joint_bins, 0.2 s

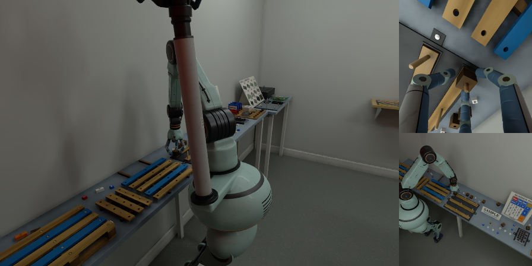R joints 31 35 118 12 20 -43, 357 -230 837, 3 -1 -100, 100 2 3, 45, tips 0 -30 147, 27 15 147, -27 15 147. Torso joints 291. Base. Camera -400 737 1433, 49 -79 -37, -86 -52 -2

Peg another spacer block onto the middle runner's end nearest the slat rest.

128 127 128 128 129 128 84 128 126 129 129 129 128 127 129 128 128 128 128 128
